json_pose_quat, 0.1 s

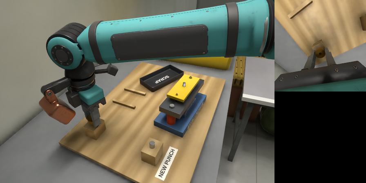R 864 283 80, 0 -1 -100, -97 23 0, 30. Camera 511 548 480, 46 -65 -60, -84 -54 -6
{"arm": {"position": [0.864, 0.283, 0.080], "rotation": [0.004, 0.620, -0.784, 0.004], "gripper": 0.030}}

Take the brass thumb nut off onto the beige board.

{"arm": {"position": [0.865, 0.284, 0.074], "gripper": 0.025}}
